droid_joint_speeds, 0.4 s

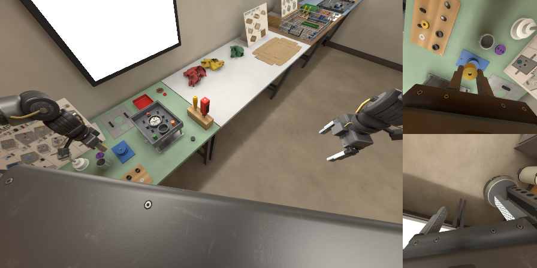R joints 115 64 -122 118 -77 5 -125, 419 -440 1128, 0 0 -100, -100 6 0, 110. L joints 75 84 -99 114 -68 -11 95, 326 534 999, 1 0 -100, 38 93 0, 30. Torso joints 913. Base. Camera 116 10 1593, 51 8 -86, 15 -99 0

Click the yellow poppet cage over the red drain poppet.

[-0.01, 0.01, 0.00, 0.01, 0.01, -0.01, 0.00, 0.00, 0.18, -0.54, 0.02, -0.39, -0.18, 0.12, 0.78, 1.00, 0.005, 0.000, 0.000, 0.000]
